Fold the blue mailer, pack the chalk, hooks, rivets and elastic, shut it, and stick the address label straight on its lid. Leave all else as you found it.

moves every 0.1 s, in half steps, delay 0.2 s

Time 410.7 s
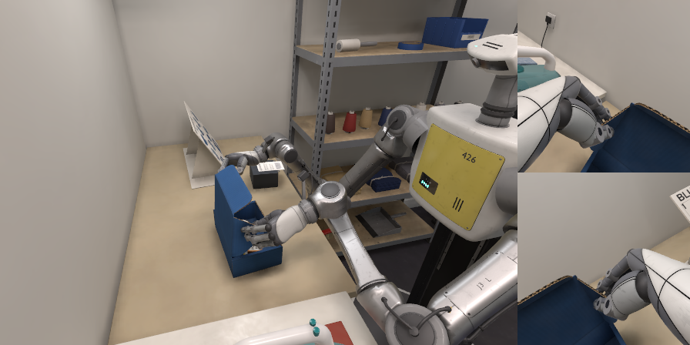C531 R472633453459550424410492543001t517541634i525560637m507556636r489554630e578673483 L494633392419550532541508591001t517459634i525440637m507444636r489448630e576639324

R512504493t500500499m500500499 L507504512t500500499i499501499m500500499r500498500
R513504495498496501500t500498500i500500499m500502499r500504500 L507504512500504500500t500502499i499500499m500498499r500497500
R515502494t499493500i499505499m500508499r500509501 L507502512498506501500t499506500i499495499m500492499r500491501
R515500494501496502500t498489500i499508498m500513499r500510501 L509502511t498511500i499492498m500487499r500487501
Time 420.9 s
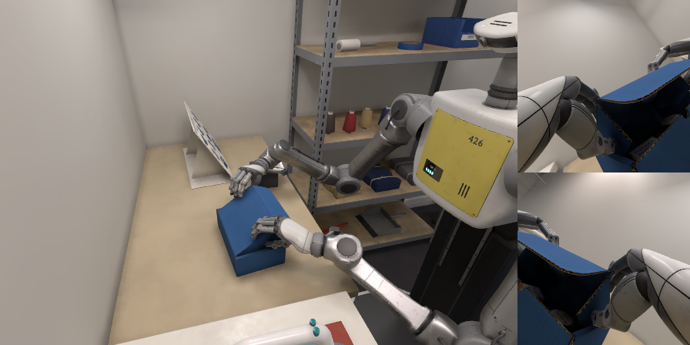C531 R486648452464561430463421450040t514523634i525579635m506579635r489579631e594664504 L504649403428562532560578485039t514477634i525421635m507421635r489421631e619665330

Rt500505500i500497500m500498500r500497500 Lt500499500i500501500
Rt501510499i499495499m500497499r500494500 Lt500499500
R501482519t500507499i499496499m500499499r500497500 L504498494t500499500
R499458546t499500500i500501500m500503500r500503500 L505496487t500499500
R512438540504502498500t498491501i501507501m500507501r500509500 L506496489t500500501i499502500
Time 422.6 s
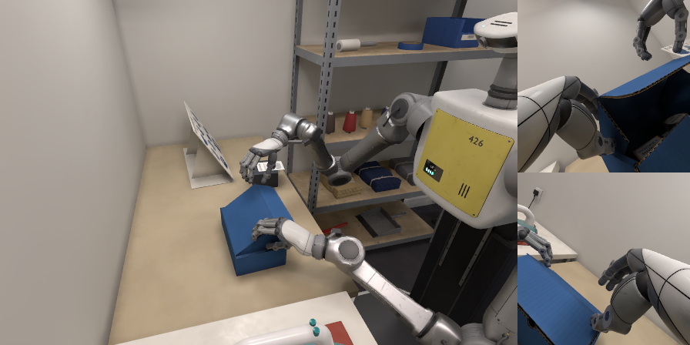C531 R500628448474590466425459448050t513517634i525584636m506584635r489585631e582657509 L504648401428561532560579484040t514477634i525421635m507421635r489421631e620665329

R520486470521520478500
R519488468521518476500e429458469 Li501503499
R520492464521518478500e431448479
R514512455519514483500e444448499
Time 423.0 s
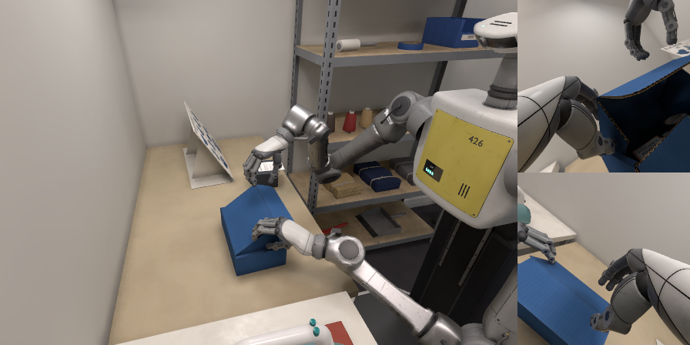C531 R504626442485598484412479457050t513517634i525584636m506584635r489585631e568650503 L504648401428561532560579484040t514477634i524421635m507421635r489421631e620665329

R506538446513510488500e463456515
R502546458e486478519
R501536480499500503500e509502516 Li499503500
R498530496496500506500
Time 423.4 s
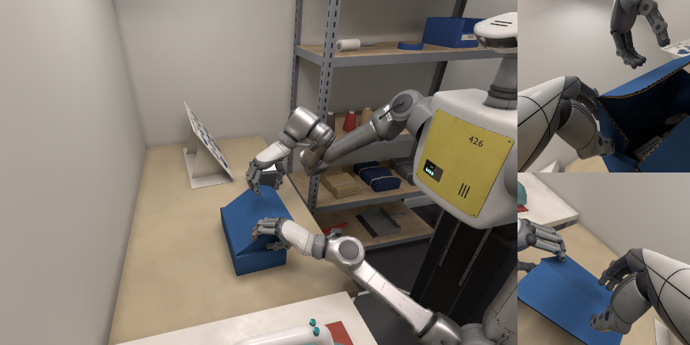C531 R507630433497600499406497466050t513517634i525584636m506584635r489585631e557640502 L504648401428561532560579485040t514477634i526421635m507421635r489421631e620665329

R497526499496500506500
R500518500
R502508499499498503500
Li500502500
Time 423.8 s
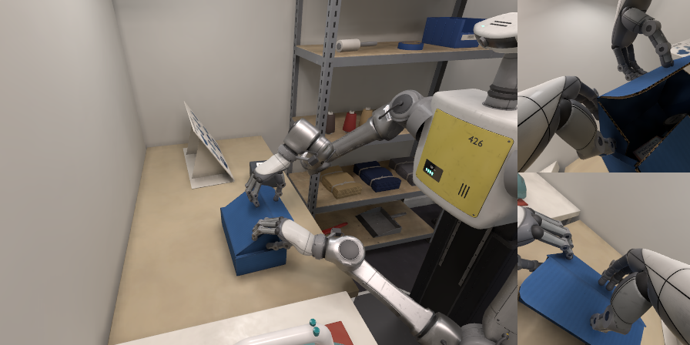C531 R506636431495600498406494467050t513517634i525584636m506584635r489585631e560642505 L504648401428561532560579484040t514477634i525422635m507421635r489421631e620665329

hold
R502498499 Lt500498500
L501486480t501495500i500501500m500504500r500504500
L499468455t501492500i500499500m500507500r500507500
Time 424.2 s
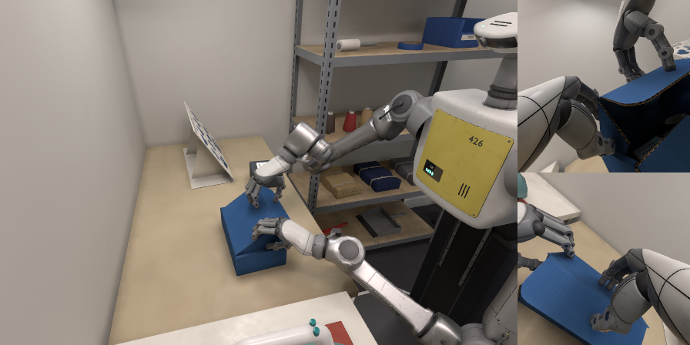C531 R506638431493600498406493466050t513517634i525584636m506584635r489585631e561642506 L504648401428561532560579484040t514478634i525422635m507421635r489421631e620665329

L482454456497500499500t502490500i500499500m500510500r500510500
L459448474497502497500t501496500m500505500r500504500
L450460494493508488500t501496500m500504500r500504500
L454478504485514480500t501491497i500506499m500502499
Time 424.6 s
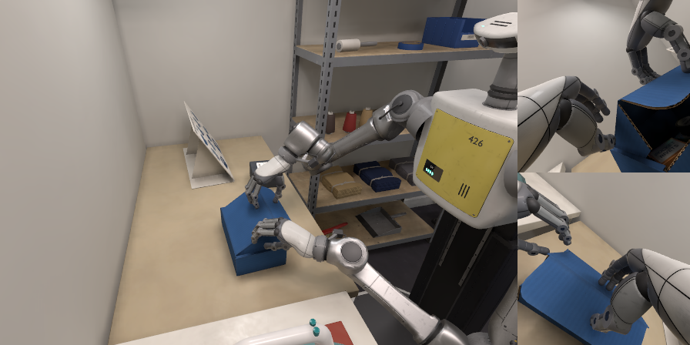C531 R506638431493600498406493466050t513517634i525584636m506584635r489585631e561642506 L502642394428562531560578484029t515470634i525422635m507429635r489428631e616660321

L462490507481516475500t500501500i500501500m500500501r500500501
L468496507480516473500t500501500i500502500m500501500r500501500
L471500508480516473500t499502501i500503500
L471502510483516475500i500504500m500501500
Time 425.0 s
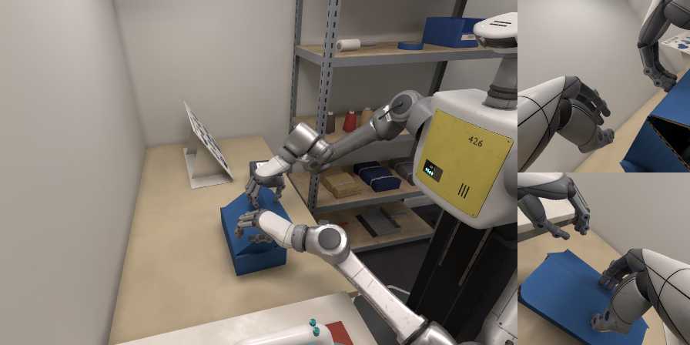C531 R506638431493600498406493466051t513517634i525584636m506584635r489585631e561642506 L492638394440573531568568471019t516464633i525425635m507432635r489431631e597641309

L471502510482516473500i500504500
L474502511480518473500i500504500
L474502511480518473500i500504500
L472502511482516473500t501487496i499506498m500504498
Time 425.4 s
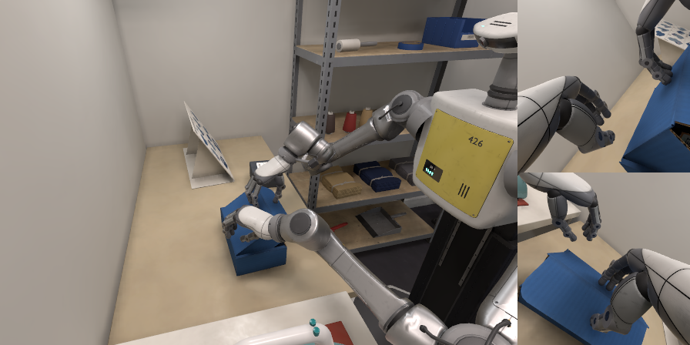C531 R506638431493600498406493466050t513517634i525584636m506584635r489585631e561642506 L486639396459587526575549455019t516466634i525429635m507433635r489432631e581617304

L471502510483516475500t500501500i500499500m500500499e439378542
L472504511481516475500i500499501m500498500r500499500
L472504511481516475500t499506502i501499501m500498501r499500500
L470506512480516473500i500501500r499500500
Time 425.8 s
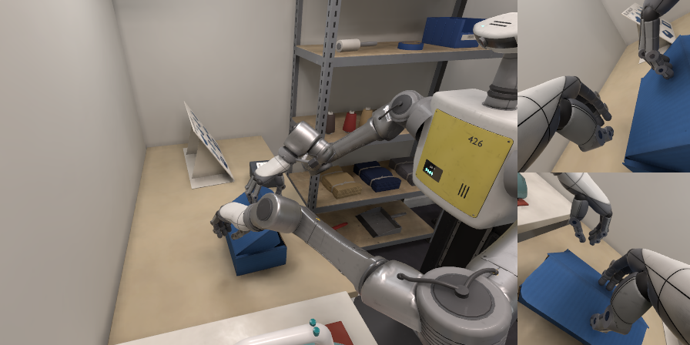C531 R506638431493600498406493466050t513517634i525584636m506584635r489585631e561642506 L480641398480596517575526439009t517460632i524434634m507435634r489432631e568591308

L470508517480514473500i500501500r500501500
L473512520481514475500
L482530529485514480500
L489548537490510487500
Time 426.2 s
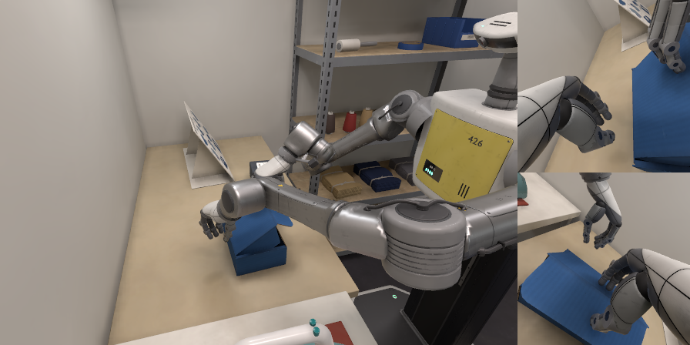C531 R506638431493600498406493466050t513517634i525584636m506584635r489585631e561642506 L473644401501600504570502428017t516466634i525433635m507433635r488432631e558575327

L500566532
L508574520e500548541
L511554506e498532522
L507520501
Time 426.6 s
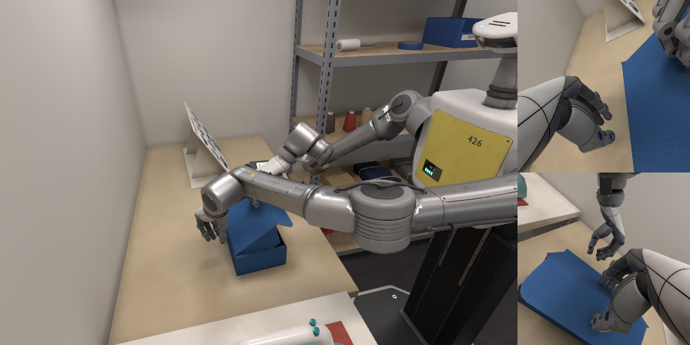C531 R506638431493600498406493466050t513517634i525584636m506584635r489585631e561642506 L471654408512599496564489424016t516466634i525433635m507433635r489433631e554583346

hold
L504498500500500500500
L504498498
hold
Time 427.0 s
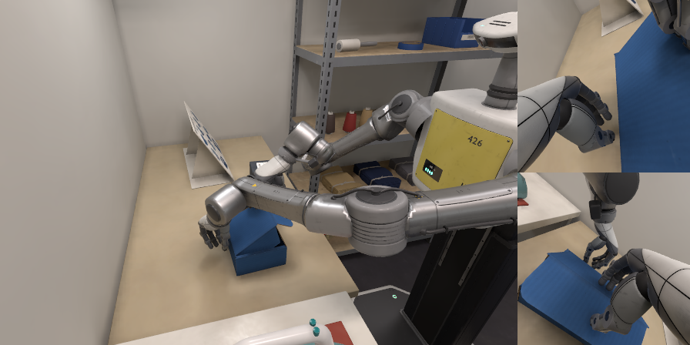C531 R506638431493600498406493466051t513517634i525584636m506584635r489585631e561642506 L471661409512599496564489424016t516466634i525433635m507433635r489433631e554586348

hold
hold
Rt500501500 L506496498
L507496497
hold
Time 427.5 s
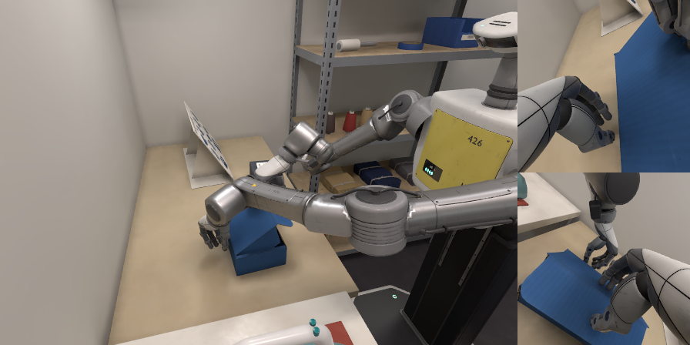C531 R506638431493600498406493466050t513517634i525584636m506584635r489585631e561642506 L471661409512599496564489424016t516466634i525433635m507433635r489433631e554586349

hold
L509498501501504502500
R504500498499502503500 L513498505501510502500
R504502494496506512500 L515498505501512502500
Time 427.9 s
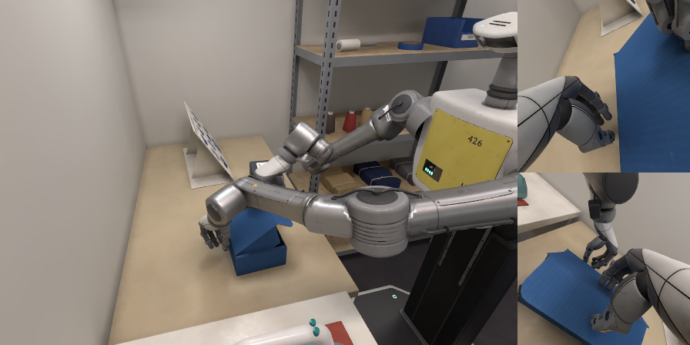C531 R506638431493600498406493466050t513517634i525584636m506584635r489585631e561642506 L472661409512599496564489424016t516466634i525433635m507433635r489433631e554586348

R505504491493508525500 L515498505501510502500
R503510490491506530500 L512498502501506502500
R499518492490504528500
R495524493493502525500
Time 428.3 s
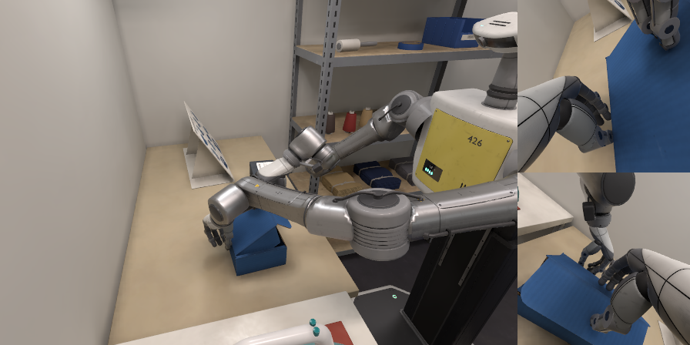C531 R506639430481598494407480470051t513517634i525584636m506584635r489585631e564645506 L474661410510599496558491419016t516466634i525433635m507433635r489433631e555587346

R493528494494500522500 L502498499
R494532496495500519500 Lt500501500
R497532497495500519500t501503500
R506532500492500523500t501504500
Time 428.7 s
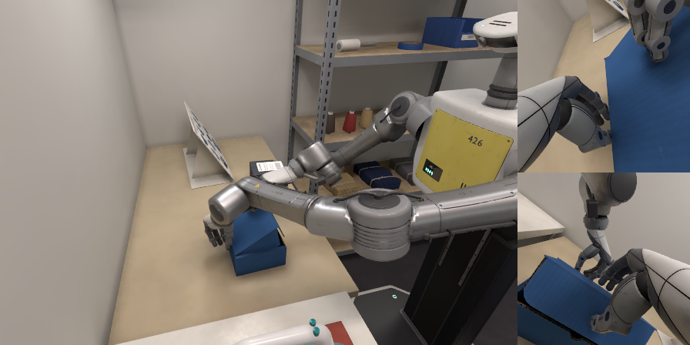C531 R504644429465593490411463473052t513515634i525584636m506584635r489585631e574651509 L474661410510599496557491419017t516466634i525433635m507433635r489433631e555587346

R514528503491500525500
R512516502494500518500t501505500
R504506498499500507500 L504496500500500500500
hold
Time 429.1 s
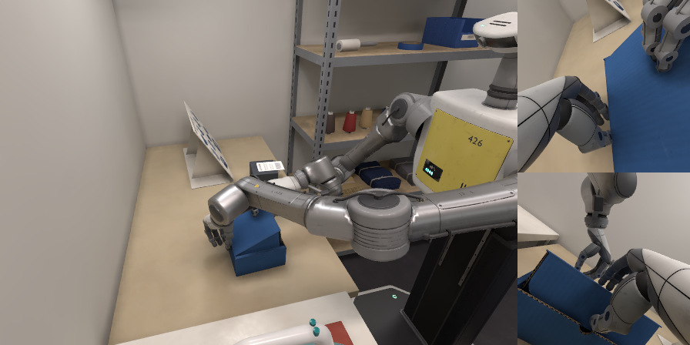C531 R504649429452587486417450475052t513516634i525584636m506584635r489585631e587657512 L474661410510599496557491419017t516466634i525433635m507433635r489433631e555587346

hold
Rt501504500m501500500 Lt500499500
R501500497500500500500
R498504490503500492500
R496506484506500482500e457486485
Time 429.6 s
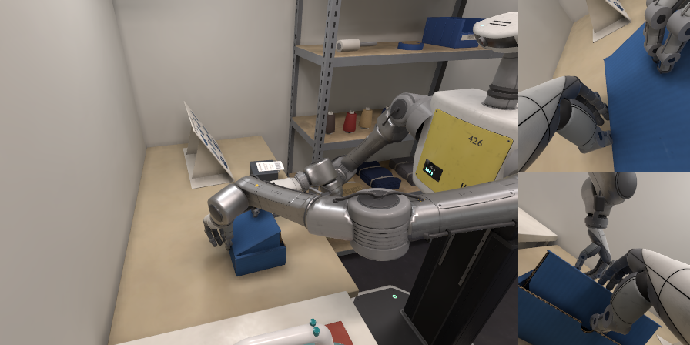C531 R505650429450585485418448475051t513517634i525584636m506584635r489585631e589658512 L474661410510599496557490418017t516467634i525433635m507433635r489433631e555587347

R504504490506500478500t501505499e454484488 L504498498
R514502497507500475500i499499499e461484490
R515500500508500473500m500497499
R513502501509500470500t500505500i500497500m500497499r500497500
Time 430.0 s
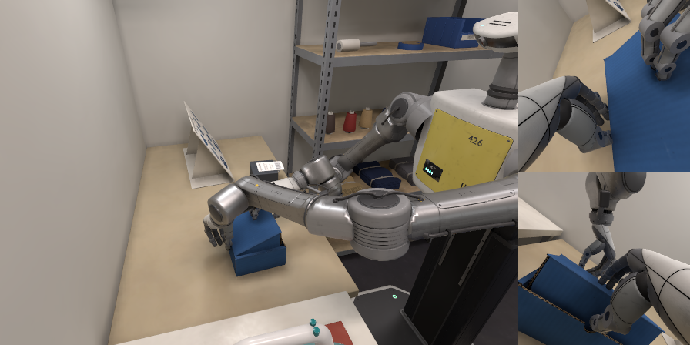C531 R505651428459590488413457474054t513516634i525586636m507587636r489585631e583656510 L474661410510599496557491418017t516467634i525433635m507433635r489433631e555587346

R511504500510500468500t500505500i500496500r500496500
R506504500510500468500t499496501i500499501m499496500r500501500
R504508498509498470500m499496500
R502512499508500473500
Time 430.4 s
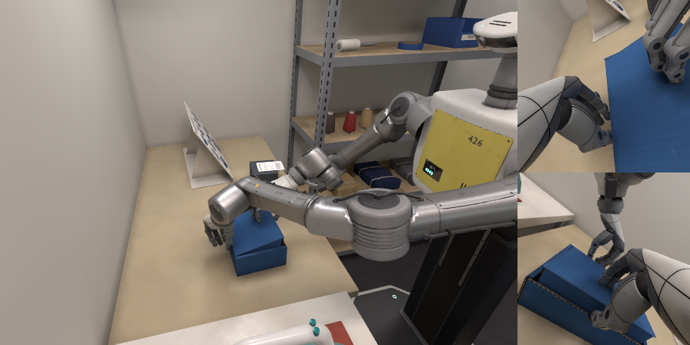C531 R508652428480598494406479472047t514523634i525584635m507587635r489582631e574653507 L474661410510599496557490418017t516466634i525433635m507433635r489433631e555587346

R502516499506500482500i500499499m500497500
R504518498503500492500m500499500
R504514498m500501500
R504510500501500497500
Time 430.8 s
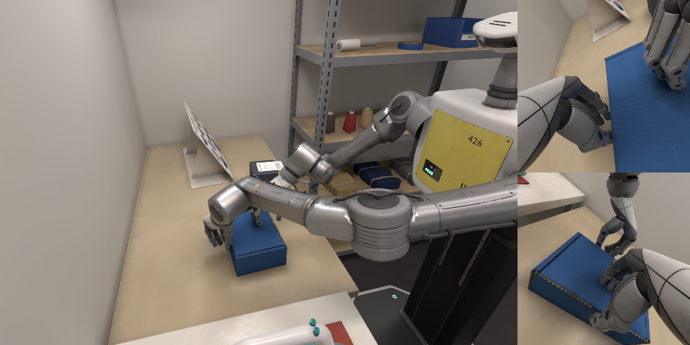C531 R509654428498600499404497471050t513518634i525585636m506584635r489585631e569650503 L474661410510599496557491418017t516466634i525433635m507433635r489433631e555587346

Ri500497500
R502508499m501501501
L501492497
R502502499i500496501 L493462488
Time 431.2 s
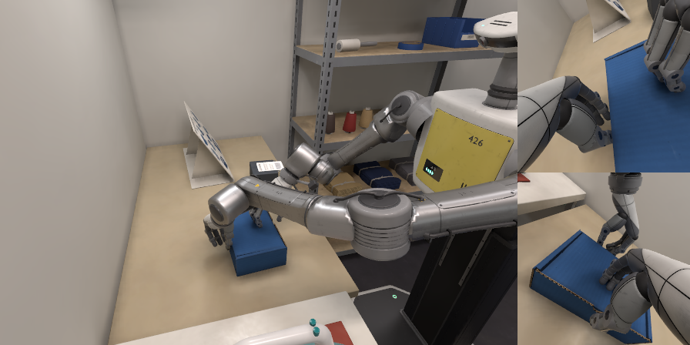C531 R509655429499600499404499471051t513518634i525586635m506584635r489585631e569650503 L474661410510599496557491419017t516466634i525433635m507433635r489433631e555587346

R504496498 L488432475
R504492498i500496501m500502501 L505420464500494500500e502446458
R504486498i500496500 L529420456501488502500
R504470498i500500499 L549432445501480502500
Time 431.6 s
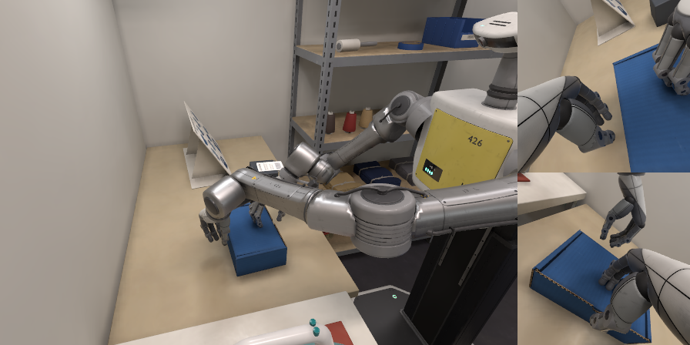C531 R509655429500600500404500471050t513518634i525583636m507584636r489585631e568650503 L472652407510599496558491419017t516466634i525433635m507433635r489433631e554583345

R503458497i500502499m500500499 L560448436499474503500
R501454497 L566458434499470503500
R500458500 L569462435502468504500
R502474499m500499500 L570464434502466504500
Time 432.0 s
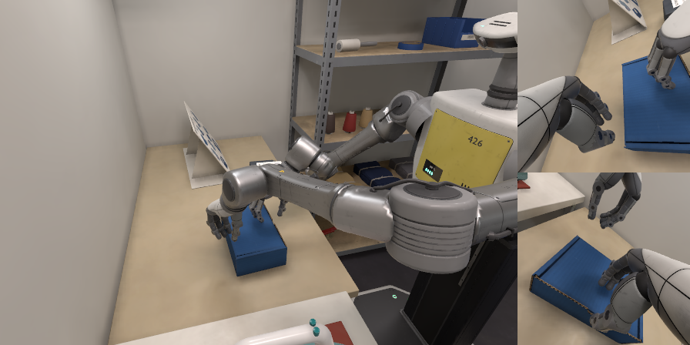C531 R509649428500600500404500471050t513518634i525583635m507585635r489585631e566649502 L482638394508600496571492430017t516466634i525433635m507433635r489433631e559567324

R504490498 L570464434501466502500
L570464434501466502500
L569466435501468502500e557476433
L569466435499468503500
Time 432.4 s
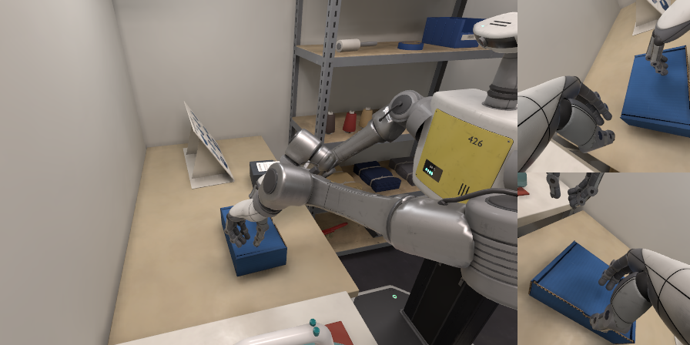C531 R509644428500600500404500471050t513518634i525584635m507584635r489585631e562646500 L497630380504600499587496450017t516466634i525433635m507433635r489433631e571558303

L569464435499466503500
L567464436499466503500
L562468440499470503500
L539480463500482500500
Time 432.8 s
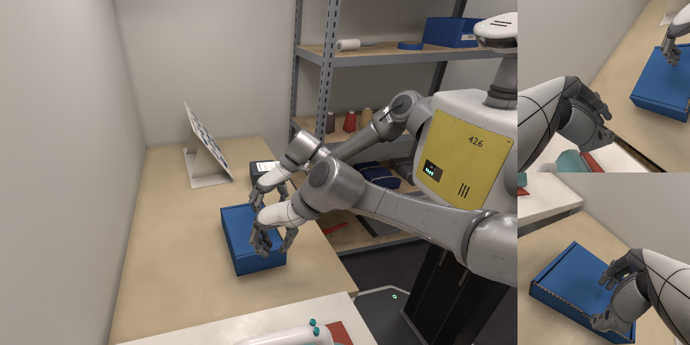C531 R509644428500600500404500471050t513518634i525584635m507584635r489585631e562646500 L511622366501600500596499474017t516466634i525433635m507433635r489433631e585554288

L514494488
hold
hold
hold
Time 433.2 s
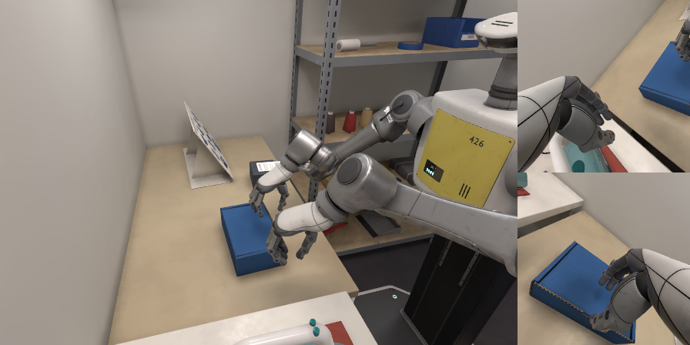C531 R509644428500600500404500471050t513518634i525584635m507584635r489585631e562646500 L518619359500600501599500485017t516466634i525433635m507433635r489433631e593552282

hold
hold
R503498501 L501498502
hold
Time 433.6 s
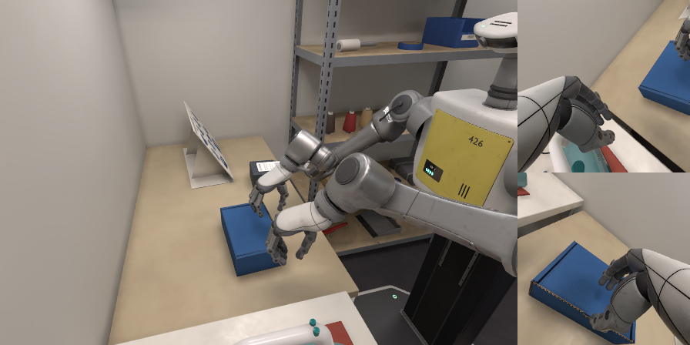C531 R509644428500600500404500471050t513518634i525584635m507584635r489585631e562646500 L518619359500600500599500484017t516466634i525433635m507433635r489433631e593551282

hold
hold
Re498494505 L503500501
hold
Re504494505 Le494494502
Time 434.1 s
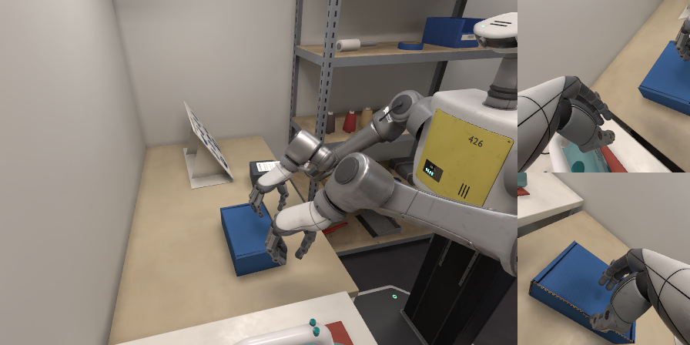C531 R509644428500600500404500471050t513518634i525584635m507584635r489585631e562646500 L518619359500600500599500484017t516466634i525433635m507433635r489433631e593551282

R503500501e508492503 Le494492502
Re510488504 Le494494500
Re513486505 Le494496500
Re515484505 Le492494501
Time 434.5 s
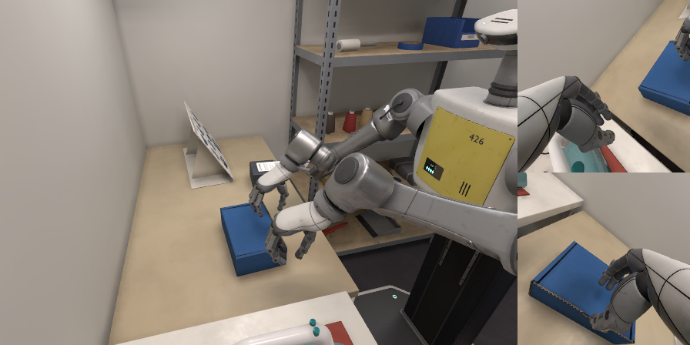C531 R509644428500600500404500471050t513518634i525584635m507584635r489585631e563645501 L518619360500600500599500484017t516466634i525433635m507433635r489433631e592550282

R501500502e516482507 Le492494501
Re518478506 Le492494501
Re520476507 Le492494501
Re520474507 L503500501e492492501
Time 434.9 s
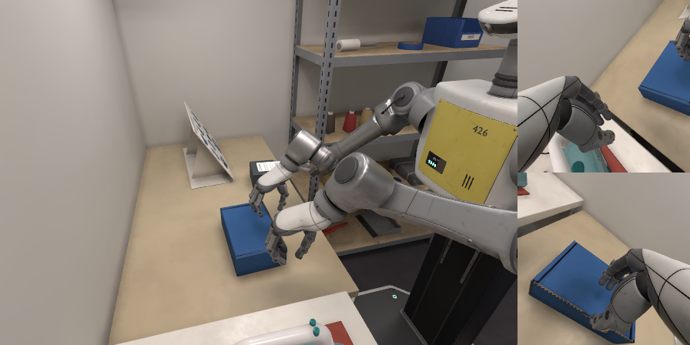C531 R509644429500600500404500471050t513518634i525584635m507584635r489585631e566641503 L518619359500600500599500484017t516466634i525433635m507433635r489433631e591548282

Re520474507 Le492492501
Re519474505 Le492492501
R502500499e519472503 Le492494501
Re519472505 Le492492501
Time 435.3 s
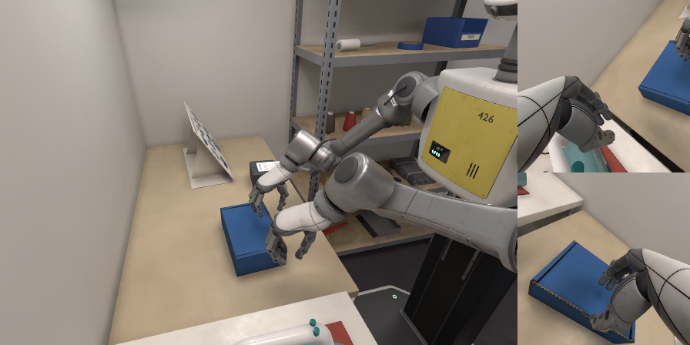C531 R509644429500600500404500471050t513518634i525584635m507584635r489585631e571636505 L518619360500600500599500484017t516466634i525433635m507433635r489433631e590546282

Re519470503 Le493492503
Re519470503 Le494492502
Re519470503 Le494492502
R503498501e518470501 Le494494502
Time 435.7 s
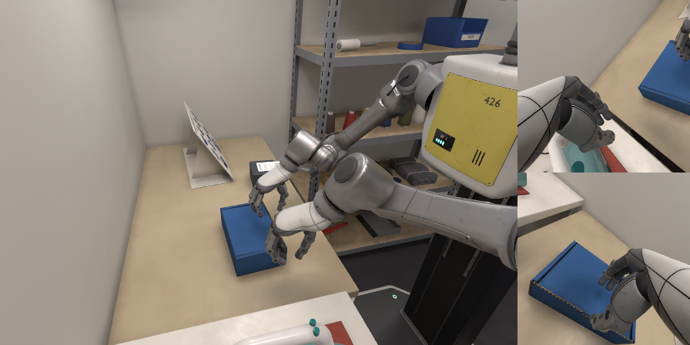C531 R509644429500600500404500471050t513518634i525584635m507584635r489585631e575629506 L518619360500600500599500484017t516466634i525433635m507433635r489433631e589544282

Re518470501 Le495492504
Re515468500 Le495492504
Re515468500 Le495492504
Re515468500 L504498500e495492504
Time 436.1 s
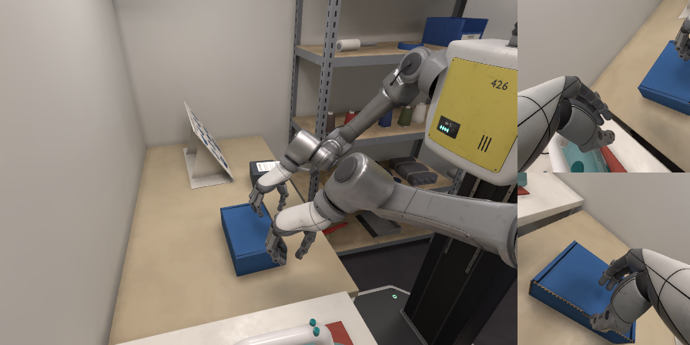C531 R509644429500600500404500471050t513518634i525584635m507584635r489585631e579623506 L518619360500600500599500484017t516466634i525433635m507433635r489433631e588542283

Re513470499 Le498492505
Re508476499 Le498494505
Re506482498 Le498496505
R503496501e504486498 Le497496503
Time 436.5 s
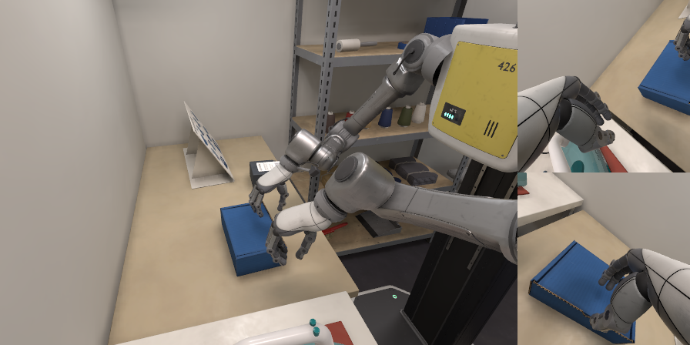C531 R509644429500600500404500471050t513518634i525584635m507584635r489585631e583616506 L518619359501600500599500484017t516466634i525433635m507433635r489433631e588539283

Re501488497 L500496500e497496503
hold
hold
hold
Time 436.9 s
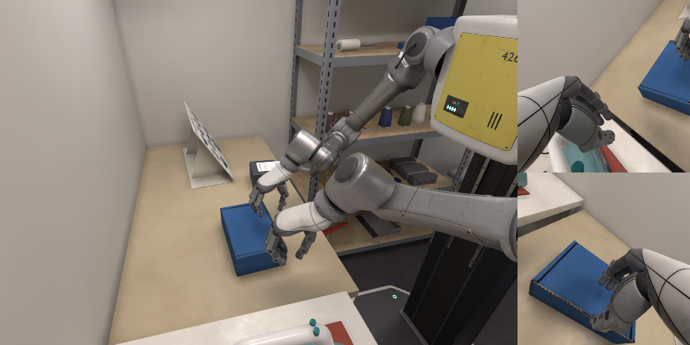C531 R509644429500600500404500471050t513518634i525584635m507584635r489585631e584612507 L518619359500600500599500484017t516466634i525433635m507433635r489433631e587538284

hold
L503496501
R498498505 L499496507 B499501502
R496498512500502500500 L493498514 B498502504
R495496519 L488498518500502500500 B496503506
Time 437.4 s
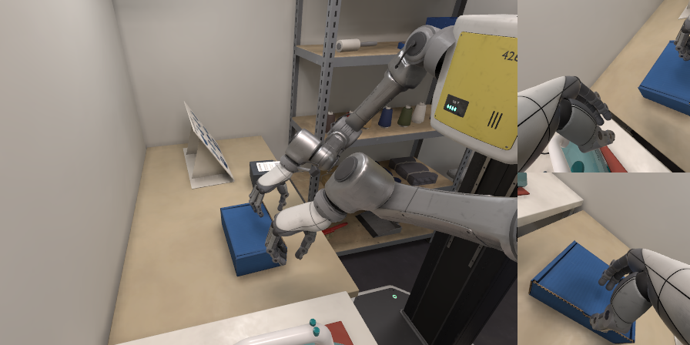C531 R509644429500600500404500471050t513518634i525584635m507584635r489585631e584612507 L518619360500600500599500484017t516466634i525433635m507433635r489433631e587538284

R491496525500504500500 L484496524500504500500 B495505509
R490498532500506500500 L480496530499504503500 B494506511
R487498536501506502500 L475498534501506502500 B492507513
R484498541501506502500 L469498541500506500500e463498537 B491508515
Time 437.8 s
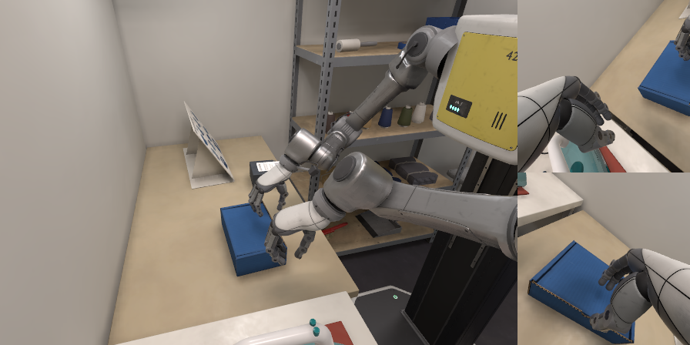C531 R509644429500600500404500471050t513518634i525584635m507584635r489585631e585611506 L517619360501600500599499485017t516466634i525433635m507433635r489433631e588539284

R483498548500506500500 L467496546500506500500e459498543 B490509516
R480498551500506500500 L464498549501508502500e460504545 B490509518
R481498553500508500500 L463498552501508502500e459504547 B489510519
R479498554500508500500 L461498553500508500500e458502550 B488510519
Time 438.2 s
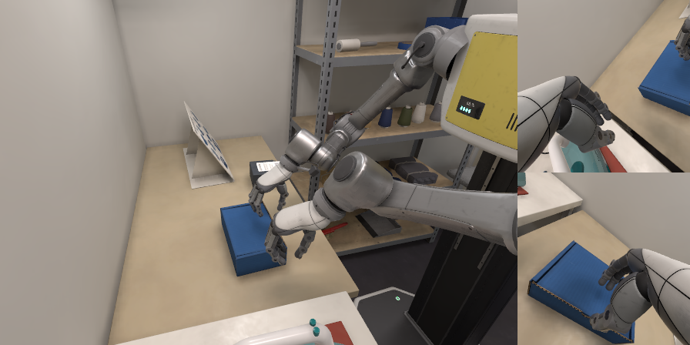C531 R509644429500600500404500472050t513518634i525584635m507584635r489585631e587609506 L517619360501600500599499485017t516466634i525433635m507433635r489433631e591539287

R479498554501508502500 L459496553501508502500e457500552 B488510520
R478496557501508502500 L461496553501508502500e460504551 B489511520
R478496557500508500500 L461496553501508502500e461508553 B489511519
R480498551500508500500 L462498550501506502500e465506551 B489510519
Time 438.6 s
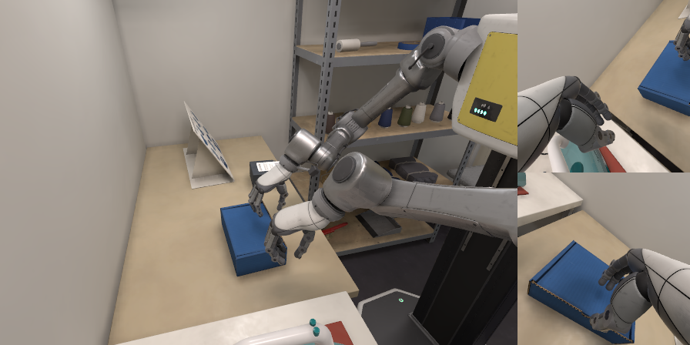C531 R509644429500600500404500471050t513518634i525584635m507584635r489585631e589606505 L517619360501600500599499485017t516466634i525433635m507433635r489433631e596539290

R481498549500508500500 L465498547501506502500 B489509518
R482498546500506500500 L468496543501506502500 B490509517
R485498543501506502500 L469496541499506503500 B491508515
R487498536501506502500 L473498535498506501500 B492507513
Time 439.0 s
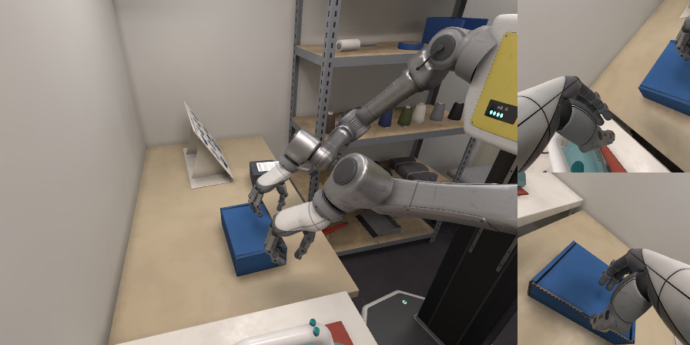C531 R509644429500600500404500472050t513518634i525584635m507584635r489585631e591603504 L517619360501600500599499485017t516466634i525433635m507433635r489433631e601539294

R488496529500504500500 L479498528500504500500 B493506511
R490496523500502500500 L483496522501504502500 B495505509
R494498518500502500500 L490496517 B496504507
R498498512 L493498509 B497502505
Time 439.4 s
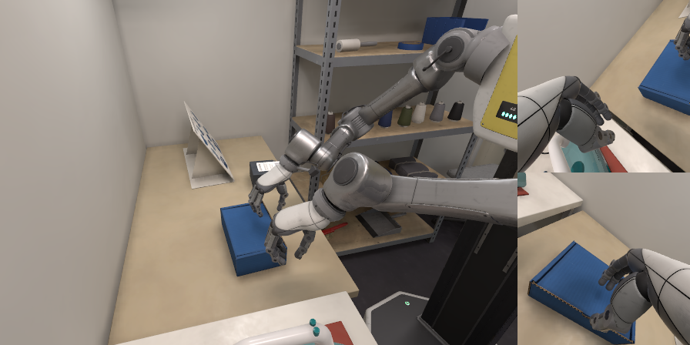C531 R509644429500600500404500471050t513518634i525584635m507584635r489585631e592601502 L517619360501600500599499485017t516466634i525433635m507433635r489433631e605540298

R502498504501502502500
R503498501
hold
hold
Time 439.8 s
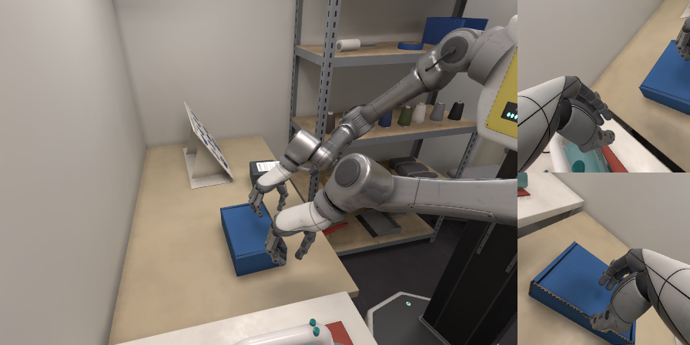C531 R509644428500600500404500471050t513518634i525584635m507584635r489585631e593600502 L517619359500600500599500485017t516466634i525433635m507433635r489433631e607540299

hold
Ri500501500
Rt499497500i499504501m500497499r500499500
Rt498490501i497513502m499482489r499489497
